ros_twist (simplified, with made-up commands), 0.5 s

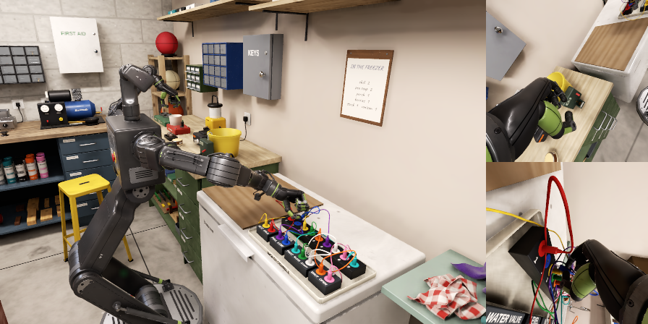R 512 -499 83, 5 -79 -61, 100 2 6, 1, tips 17 34 107, 18 56 109, 6 44 65, -10 42 58, -21 41 52. L 296 397 373, 0 2 -100, -87 49 1, 11, tips 18 -28 106, 17 -66 108, 6 -43 74, -10 -40 66, -21 -39 59. Base. Camera -190 -1291 686, 46 82 -34, 87 -49 0

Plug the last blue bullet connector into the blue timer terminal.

right_twist: {linear: {x: -0.001, y: 0.009, z: -0.024}, angular: {x: 0.00, y: 0.00, z: 0.00}}
right_gripper: {position: 0.000}
right_thumb: {thumb_x: 0.000, thumb_y: 0.000, thumb_z: 0.000}
right_index: {index_x: 0.000, index_y: 0.000, index_z: 0.000}
right_middle: {middle_x: 0.000, middle_y: 0.000, middle_z: 0.000}
right_ring: {ring_x: 0.000, ring_y: 0.000, ring_z: 0.000}
right_little: {little_x: 0.000, little_y: 0.000, little_z: 0.000}
left_twist: {linear: {x: 0.000, y: 0.000, z: 0.000}, angular: {x: 0.00, y: 0.00, z: 0.00}}
left_gripper: {position: 0.012}
left_thumb: {thumb_x: 0.000, thumb_y: 0.000, thumb_z: 0.000}
left_index: {index_x: 0.000, index_y: 0.000, index_z: 0.000}
left_middle: {middle_x: 0.000, middle_y: 0.000, middle_z: 0.000}
left_ring: {ring_x: 0.000, ring_y: 0.000, ring_z: 0.000}
left_little: {little_x: 0.000, little_y: 0.000, little_z: 0.000}
cmd_vel: {linear: {x: 0.000, y: 0.000}, angular: {z: 0.000}}
